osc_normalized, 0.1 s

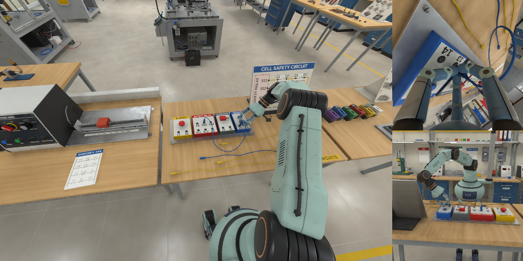R 520 -165 72, -18 61 -78, -17 76 63, 4, tips 0 -7 142, 11 2 144, -10 4 144. Base. Camera 44 200 715, 58 -8 -81, -14 -99 0

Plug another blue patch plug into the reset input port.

[0.001, -0.003, -0.006, 0.000, 0.000, 0.000, 0.90, 0.000, 0.016, -0.004, -0.018, -0.011, -0.010, 0.019, -0.009, -0.010, 0.000, 0.000, 0.000]
